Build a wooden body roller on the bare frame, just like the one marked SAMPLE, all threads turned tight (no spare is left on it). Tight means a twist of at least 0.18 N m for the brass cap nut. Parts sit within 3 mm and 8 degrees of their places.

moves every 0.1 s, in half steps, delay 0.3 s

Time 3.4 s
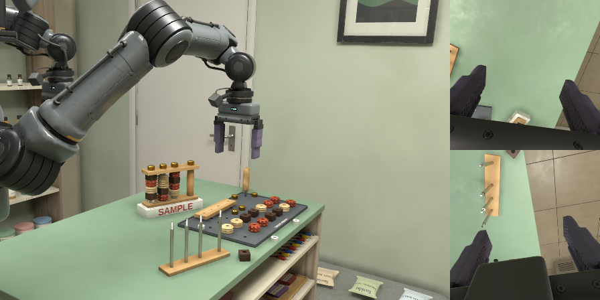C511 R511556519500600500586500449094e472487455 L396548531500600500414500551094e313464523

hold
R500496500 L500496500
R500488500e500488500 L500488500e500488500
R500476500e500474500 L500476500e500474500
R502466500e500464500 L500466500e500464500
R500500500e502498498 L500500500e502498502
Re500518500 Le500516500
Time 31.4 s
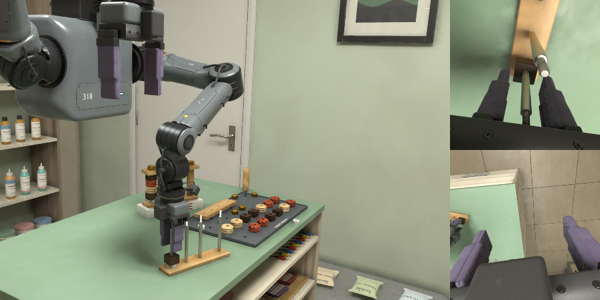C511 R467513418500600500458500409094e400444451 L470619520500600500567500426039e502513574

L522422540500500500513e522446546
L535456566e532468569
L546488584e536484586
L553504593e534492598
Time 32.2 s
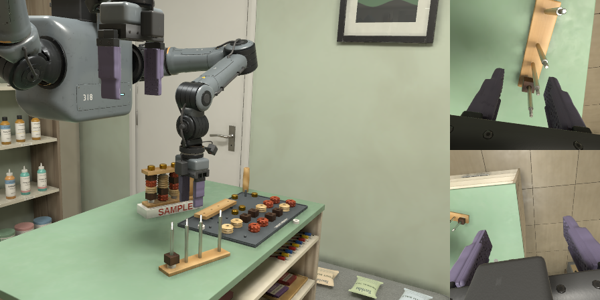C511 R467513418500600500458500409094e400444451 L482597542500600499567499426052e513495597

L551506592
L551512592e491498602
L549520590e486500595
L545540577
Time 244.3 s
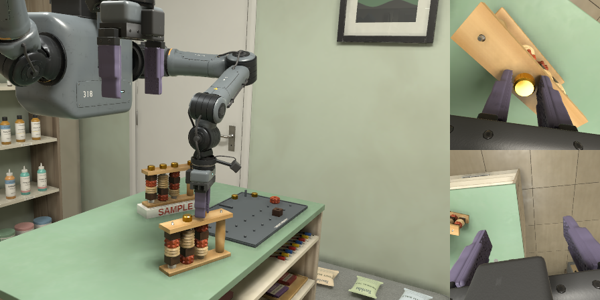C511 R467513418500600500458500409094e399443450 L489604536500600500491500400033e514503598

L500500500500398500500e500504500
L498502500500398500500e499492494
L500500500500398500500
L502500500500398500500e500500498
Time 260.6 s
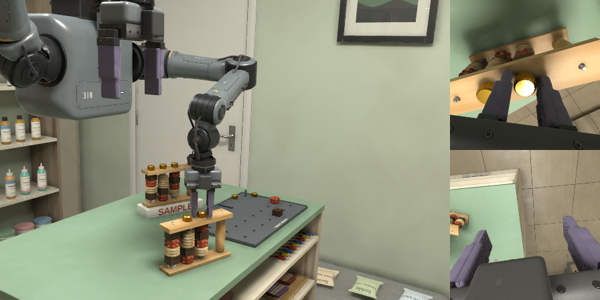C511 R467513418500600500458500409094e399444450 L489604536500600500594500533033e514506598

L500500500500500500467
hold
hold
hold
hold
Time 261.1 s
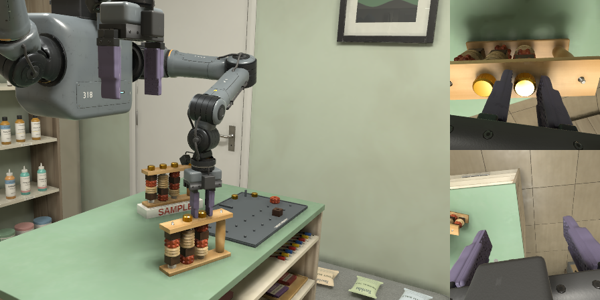C511 R467513418500600500458500409094e399443450 L489604536500600500588500548033e514505598

hold
L500500500500508500500
L500500500500524500500
L500500500500552500500
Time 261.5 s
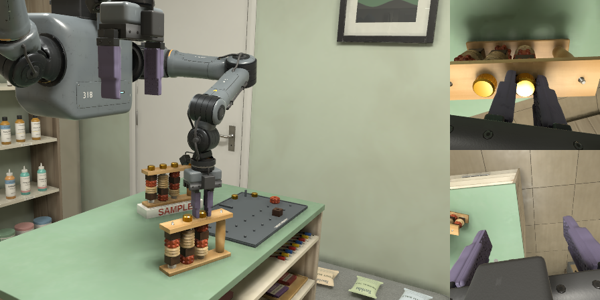C511 R467513418500600500458500409094e399443450 L489604536500600500588500548025e514505598

L500500500500582500500e499478492
L500500500500600500500
L500500500500606500500e496468487
L500500500500608500500
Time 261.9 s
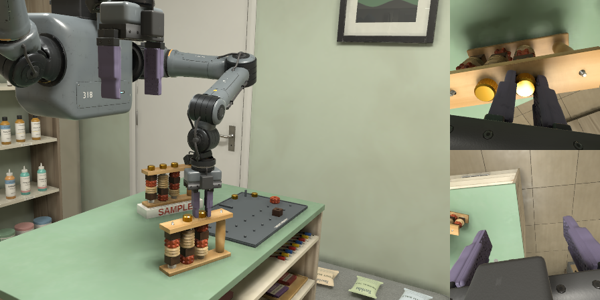C511 R467513418500600500458500409094e399443450 L489604536500600500596500528025e514504597

L500500500500608500500
L500500500500608500500e492472485
L500500500500606500500
L500500500500606500500
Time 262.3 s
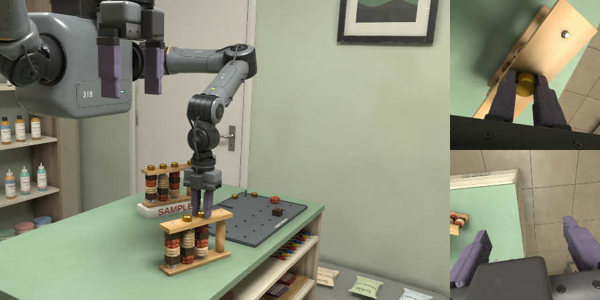C511 R467512418500600500458500409094e399443450 L489604536500600500587500451025e513498595

L500500500500608500500e488470482
L500500500500608500500
L500500500500608500500
L500500500500606500500e485466480
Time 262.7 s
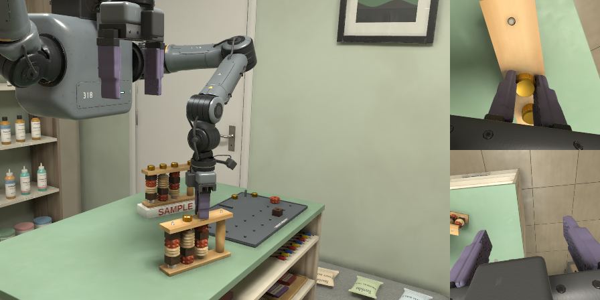C511 R467513418500600500458500409094e399443450 L489604536500600500523500403025e511492592

L500500500500606500500
L500500500500608500500e495490493
L500500500500608500500e502506500
L500500500500606500500e502500502
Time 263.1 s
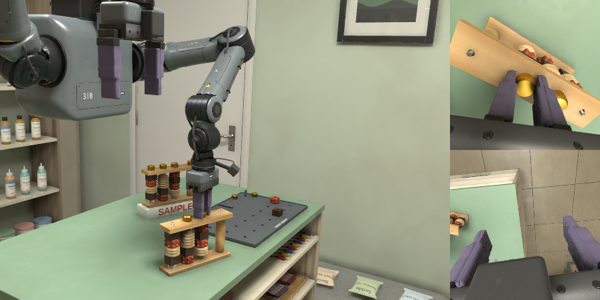C511 R467513418500600500458500409094e399444451 L489604536500600500453500412025e508485588

L500500500500606500500e500498500
L500500500500608500500e500498500
L500500500500608500500e503504505
L500500500500606500500
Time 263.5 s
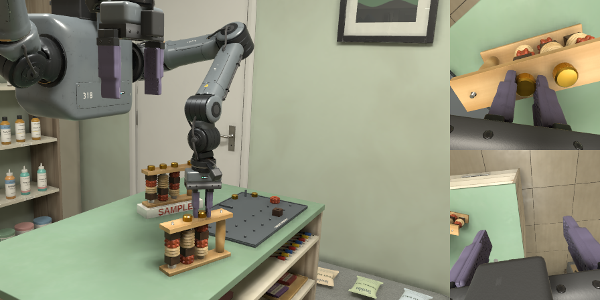C511 R467513418500600500458500409094e399444450 L489604536500600500401500485025e508483587

L500500500500606500500e500498500
L500500500500608500500
L500500500500608500500e500500500
L500500500500606500500
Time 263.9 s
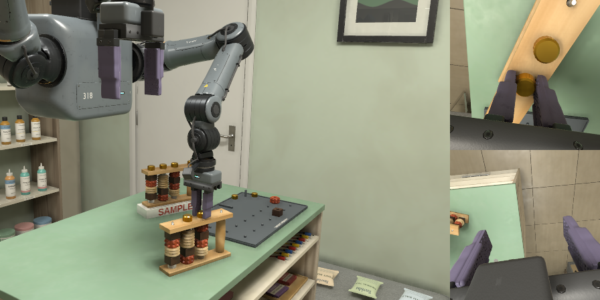C511 R467513418500600500458500409094e399444450 L489604536500600500422500563025e507483586

L500500500500606500500
L500500500500584500500
L500500500500540500500
hold
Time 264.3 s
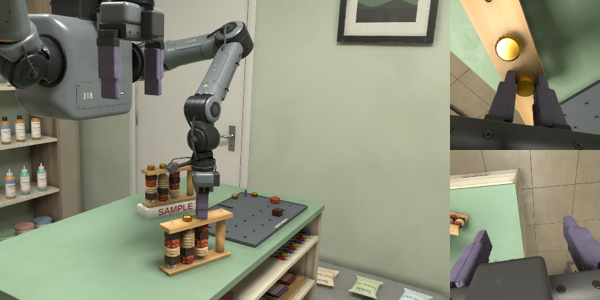C511 R467513418500600500458500409094e399444450 L489604536500600500493500600025e507482586

hold
L500500500500500500510
L500500500500500500508
hold
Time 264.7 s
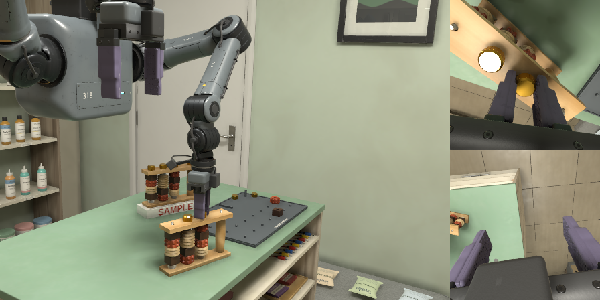C511 R467513418500600500458500409094e399444450 L489604536500600500531500595025e505480584

hold
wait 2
L500498500500496500500
L500498500500484500500
L500496500500464500500
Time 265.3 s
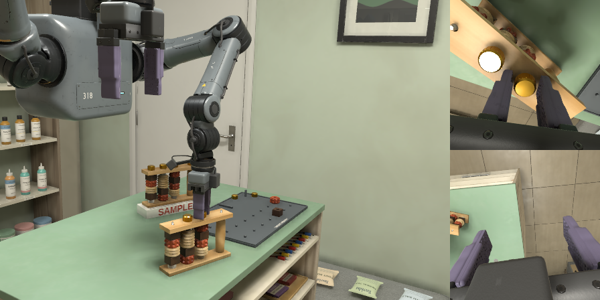C511 R467513418500600500458500409094e399444450 L489604536500600500531500595033e505480584

L500498500500434500500
L500500500500408500500
L500500500500396500500
L500500500500392500500
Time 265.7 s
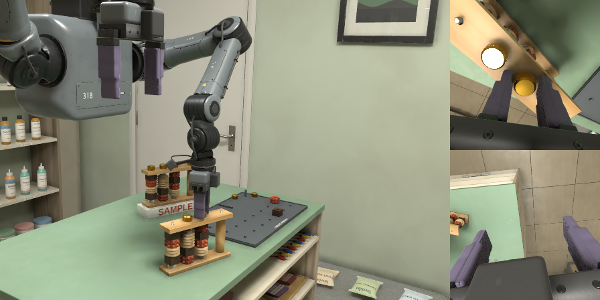C511 R467513418500600500458500409094e399444450 L489604536500600500517500599033e506480585

L500500500500392500500
L500500500500394500500
L500500500500394500500
L500502500500394500500
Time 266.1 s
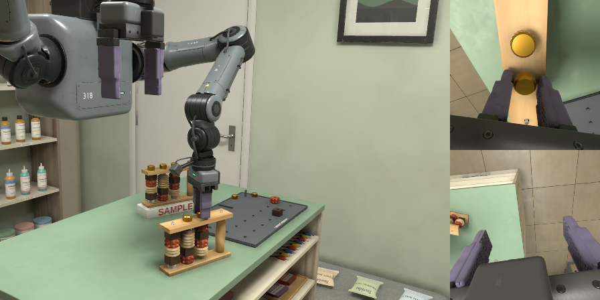C511 R467513418500600500458500409094e399444450 L489604536500600500444500583033e509487589

L500502500500394500500
L500500500500394500500e506524513
L500500500500394498500
L500500500500394498500
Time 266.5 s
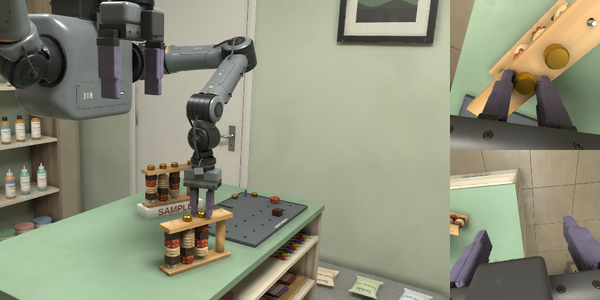C511 R467513418500600500458500409094e399444450 L489604536500600500403500525033e512494594

L500500500500394500500
L500500500500394500500e503522508
L500500500500392500500
L500500500500392500500
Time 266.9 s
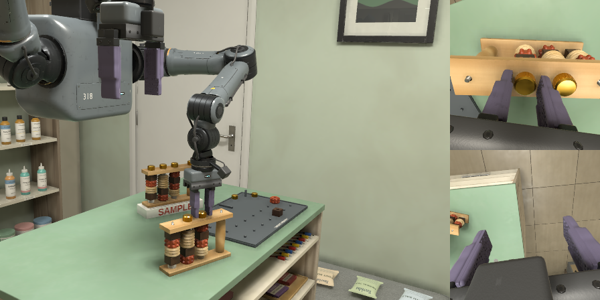C511 R467513418500600500458500409094e399444451 L489604536500600500421500438033e513500596

L500502500500394500500e500508500
L500500500500394500500e499498494
L500498500500394500500e500502500
L500500502500394500500e500496500
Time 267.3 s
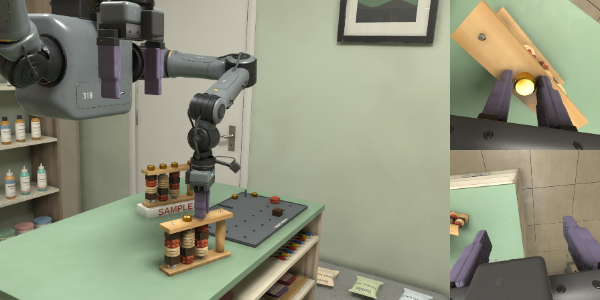C511 R467513418500600500458500409094e399444450 L489604536500600500482500402033e514506599

L500500500500392500500
L500500498500392500500e500500500
L500502500500394500500e499496494
L500500500500394500500e500500500
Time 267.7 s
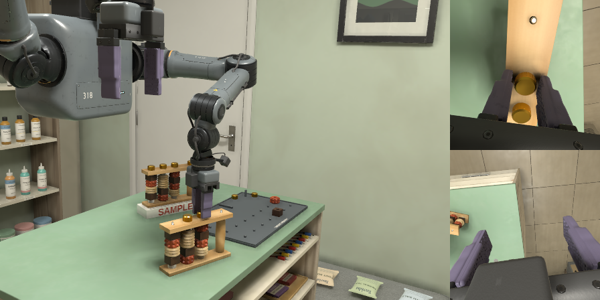C511 R467513418500600500458500409094e399443450 L489604536500600500567500426033e514505598

L500500500500394500500e500496500
L500500500500400500500e500500500
L500500500500438500500
hold
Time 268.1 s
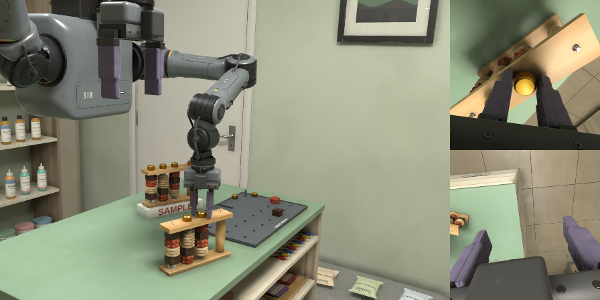C511 R467513418500600500458500409094e399443450 L489604536500600500600500500033e514506598

hold
L500500498500500500467
L500500500
hold
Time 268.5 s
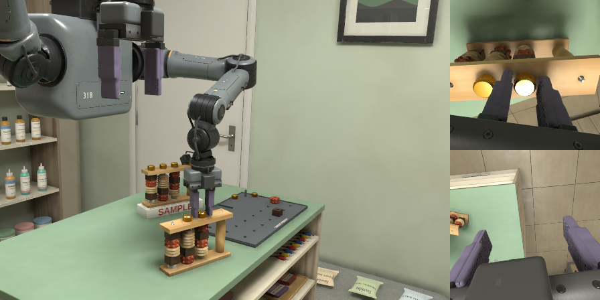C511 R467513418500600500458500409094e399444450 L489604536501600500589499546033e514506598

hold
hold
hold
L500500500500504500500
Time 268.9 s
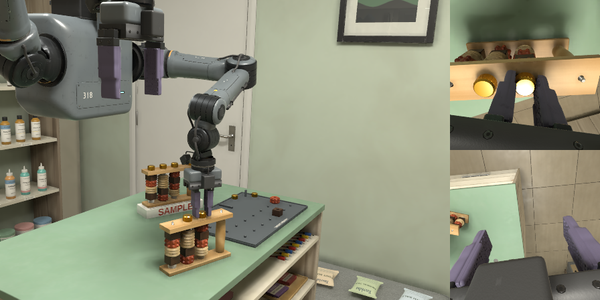C511 R467513418500600500458500409094e399443450 L489604536500600500589500546025e514506598

L500502500500516500500
L500504500500536500500
L500504500500566500500e499486494
L500504500500590500500
L500504500500600500500e498474490
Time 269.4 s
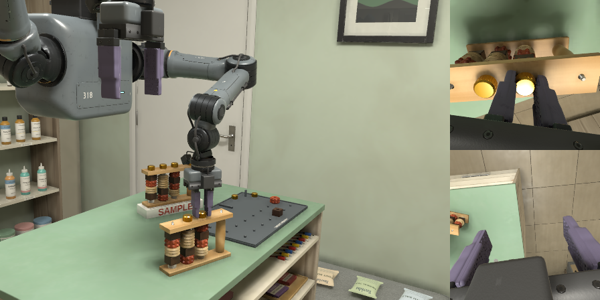C511 R467513418500600500458500409094e399443450 L489604536500600500591500541025e514506598

L500504500500602500500
L500504500500604500500
L500504500500604500500e492472483
L500504500500604500500
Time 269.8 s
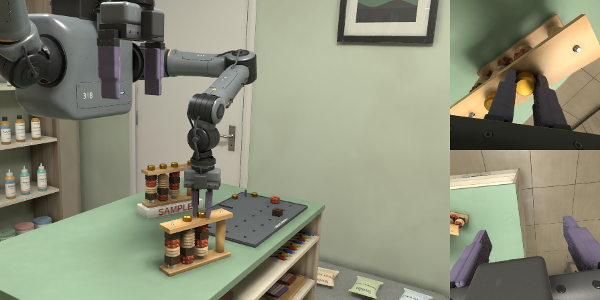C511 R467513418500600500458500409094e399444450 L489604536500600500598500480025e513501597

L500504500500604500500
L500504500500604500500
L500504500500604500500e489472480
L500504500500604500500
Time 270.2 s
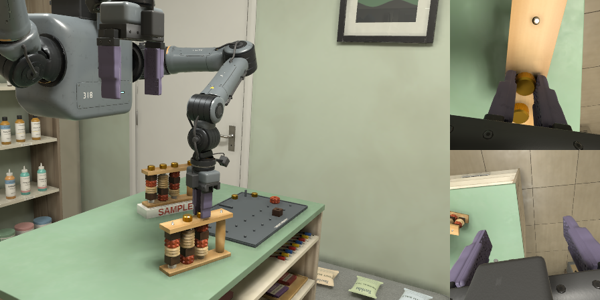C511 R467513418500600500458500409094e399443450 L489604536500600500563500423025e512495594

L500504500500604500500
L500504500500602500500e488472482
L500504500500602500500
L500504500500604500500
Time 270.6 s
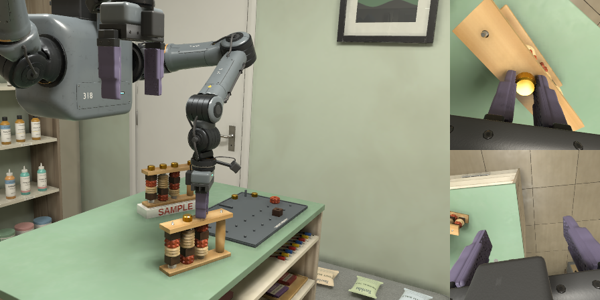C511 R467513418500600500458500409094e399444450 L489604536500600500479500402025e510489591

L500504500498604500500e495492493
L500504500498604500500e498498498
L500502500500604500500e500502500
L500502500500604500500e498502498
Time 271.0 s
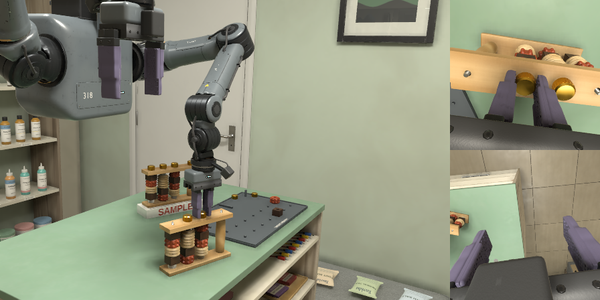C511 R467513418500600500458500409094e399444450 L489604536500600500416500445025e508484587

L500502500500596500500e502502502
L500502500500560500500
hold
L500502500500504500500
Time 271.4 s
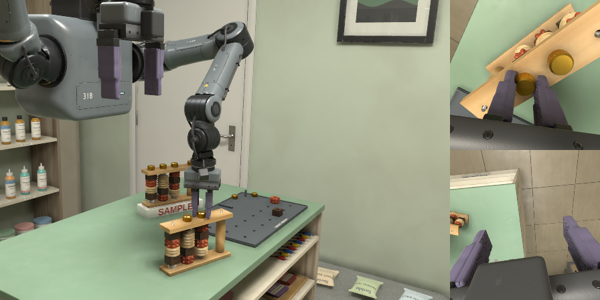C511 R467513418500600500458500409094e399444450 L489604536500600500402500521026e507483587

hold
L500502500500504500500
L500502500500516500500
L500504500500536500500e500502498
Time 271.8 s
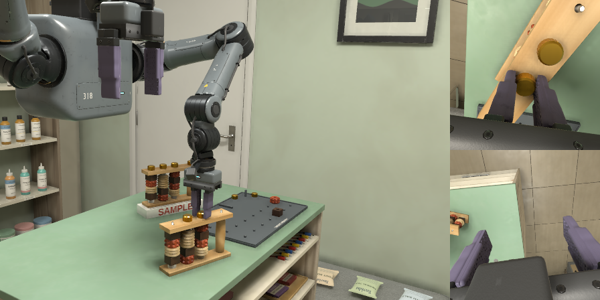C511 R467513418500600500458500409094e399444450 L489604536500600500411500546025e507483587

L500504502500568500500e504508503
L500502502500594500500e500502500
L500502500500604500500e500502500
L500502500500606500500
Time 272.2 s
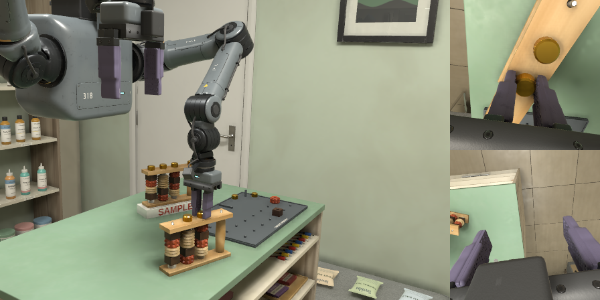C511 R467513418500600500458500409094e399444450 L489604536500600500418500558025e507483587

L500502500500608500500
L500500500500600500500
L500500500500562500500
L500500500500522500500
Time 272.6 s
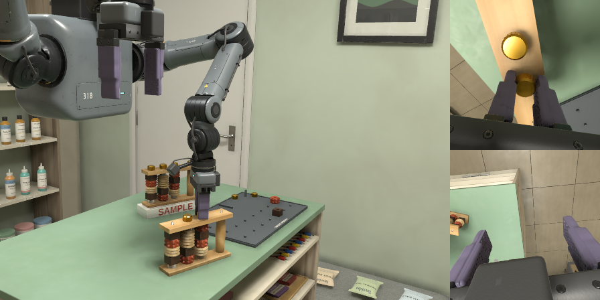C511 R467513418500600500458500409094e399444450 L489605536500600500480500598025e507483586

hold
hold
L500500500500500500511
hold
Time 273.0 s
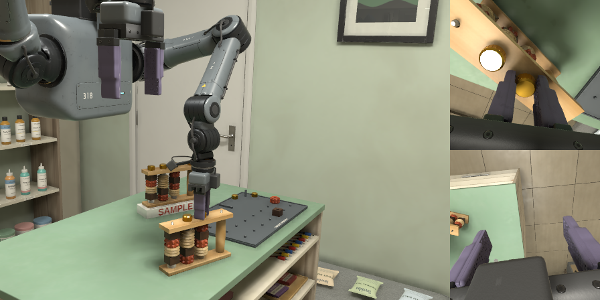C511 R467513418500600500458500409094e399444450 L489605536500600500528500596025e505479584

hold
hold
hold
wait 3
L501474504500498500500
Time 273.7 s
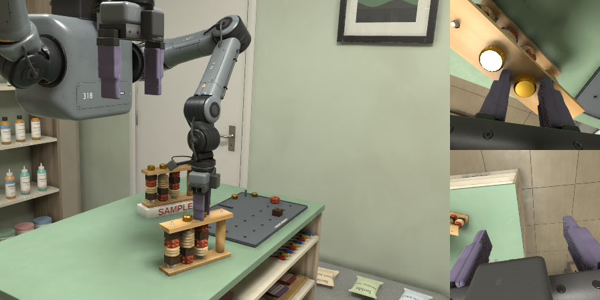C511 R467513418500600500458500409094e399444450 L489605536500600500528500596036e505479584

L502452512500492500500
L506460527500480500500
L508482544502468500500
L510496552502464500500
L510504552500464500500
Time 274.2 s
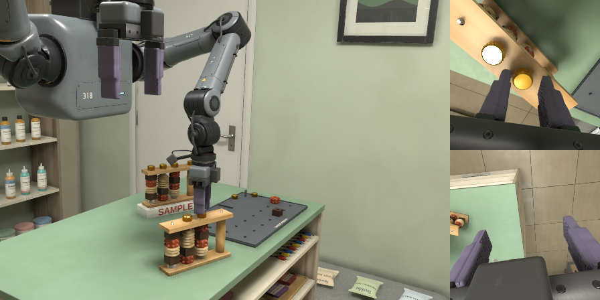C511 R467513418500600500458500409094e399444450 L489601537500600500526500596036e505475587

L508508552500464500500e526522558
L508510552500462500500e532542571
L508510552500462500500e529552577
L508510552500464500500e523554578
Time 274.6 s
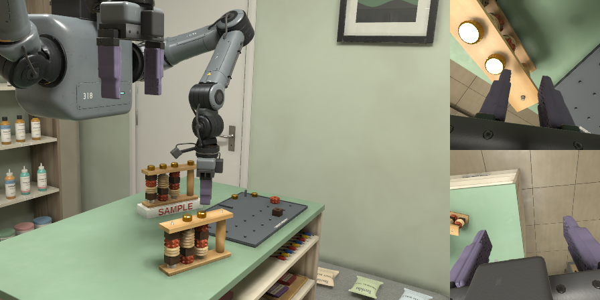C511 R467513418500600500458500409094e399444450 L491597548500600500499500600036e508474597

L509510550500464500500e517554577
L509510550500464500500e510542572
L510510552500464500500
L508510552500464500500
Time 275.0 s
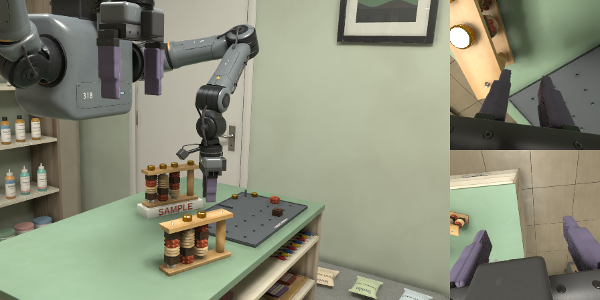C511 R467513418500600500458500409094e399444450 L493599559500600500471500596036e515484614

L509510550500464500500e497524564
L508510552500464500500e492532566
L510510552502462500500e491522563
L510510552502464500500e488514555
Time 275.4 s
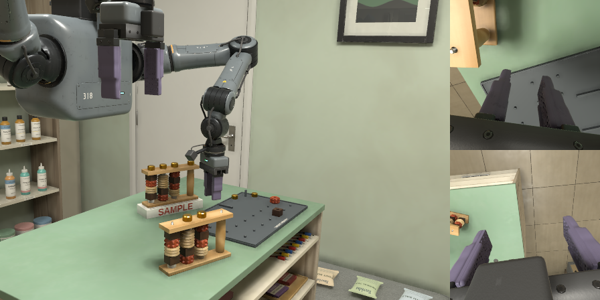C511 R467513418500600500458500409094e399444450 L495601571500600500445500584036e516491629

L509510550500464500500e483516560
Re500500500 L507510552500464500500e480528568
L508508552500464500500
L511508550500464498500
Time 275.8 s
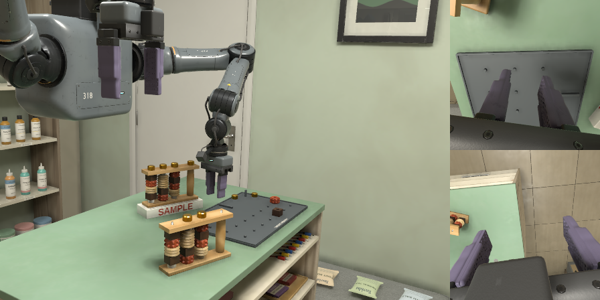C511 R467512418500600500458500409094e399444450 L498604582500600500424500565036e513496643

L510510552500464500500
L508510552500464500500
L509510550500462500500
L509510550500462500500
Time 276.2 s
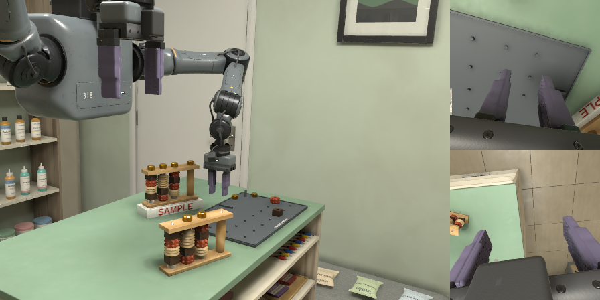C511 R467513418500600500458500409094e399444450 L499606594500600500409500541036e508500657

L510510552500464500500e460518555
L510510552500464500500e458518552
L508510552502464500500
L511508550502464500500
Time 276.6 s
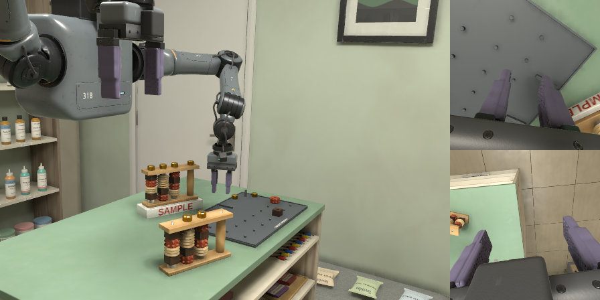C511 R467513418500600500458500409094e399444450 L502608605500600500401500513036e501502669

L508510552500464500500
L508510552500464498500
L508510552500464498500
L511508550500462500500
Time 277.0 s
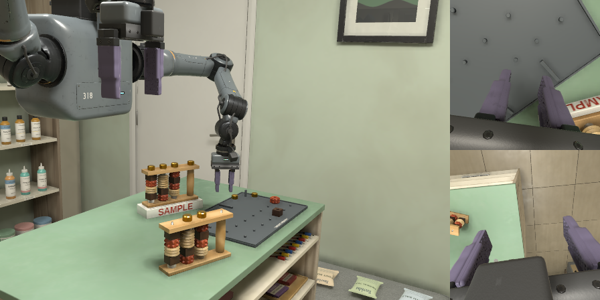C511 R467513418500600500458500409094e399444450 L504610617499600500401499485036e493505680

L508508552500462500500
L508510552500464500500
L508510552500464500500
L511508550500464500500
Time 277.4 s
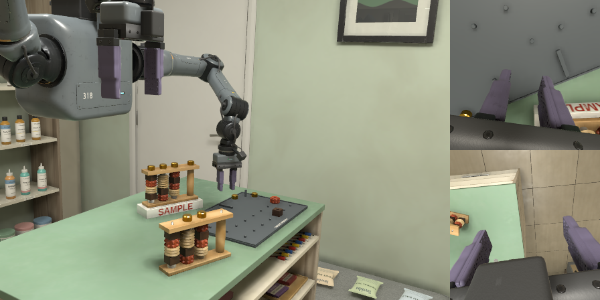C511 R467513418500600500458500409094e399444450 L506612628500600500410500457036e483506688

L511508550500464500500
L510510552500464500500
L508510552500464500500
L508510552500464500500
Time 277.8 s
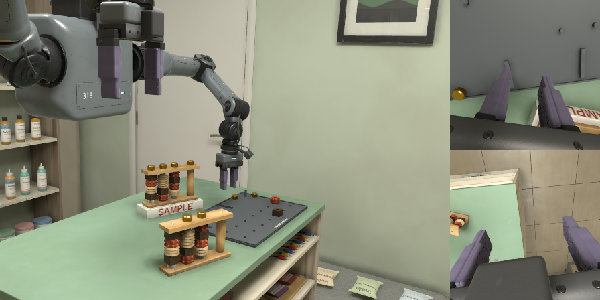C511 R467513418500600500458500409094e399444450 L508614640500600500425500434036e475506694

L509510550500464500500
L509508550502464500500
L510508552502462498500
L510510552500462498500
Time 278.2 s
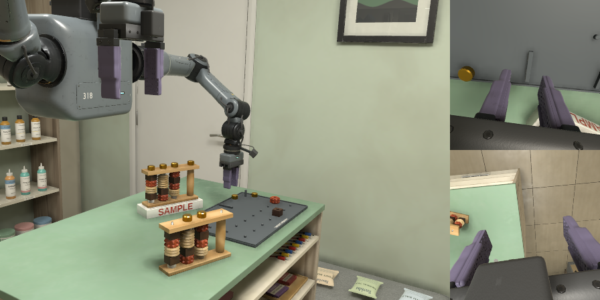C511 R467513418500600500458500409094e399444450 L510616651500600499447499415036e469506697

L508512552500464500500e481506505
L509514550500464500500
L509516548500466500500
L507522548500468500500
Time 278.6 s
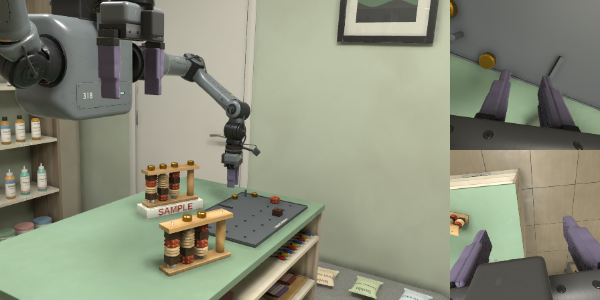C511 R467513418500600500458500409094e399444450 L512618663500600500473500404036e464506699

L507526535500474500500
L505526523500484500500
L502516510500492500500
hold
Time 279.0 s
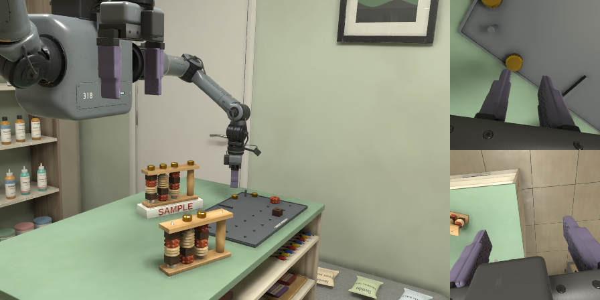C511 R467513418500600500458500409094e399444450 L514622674500600500500500400036e462507700

hold
L502520500
L502540500
L500544500
